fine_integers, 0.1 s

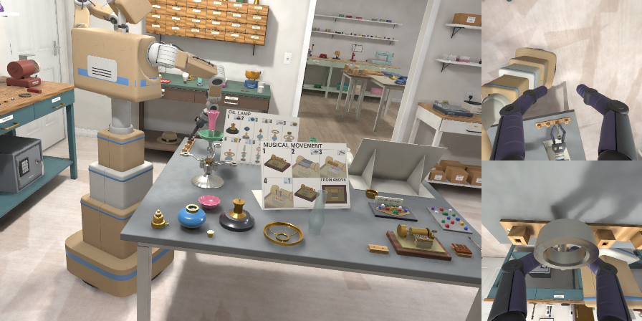R 359 -210 54, -21 45 -87, -91 -41 0, 26, tips 0 -22 146, 0 21 146. L 303 285 392, 0 1 -100, 98 22 0, 45, tips 0 31 146, 0 -30 147. Base. Camera -1434 -1407 766, 84 40 -36, 46 -88 10
35915,-21022,5383,-23464,15149,6285,2584,0,-2191,14626,0,2053,14635,30288,28498,39159,-19585,-24480,-74,4533,0,3145,14598,0,-3048,14662,0,0,0

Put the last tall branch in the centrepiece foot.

35846,-21058,4634,-23461,15169,6228,2715,0,-2299,14635,0,2110,14647,30300,28514,39156,-19587,-24484,-75,4602,0,3183,14570,0,-3056,14658,-1,4,4
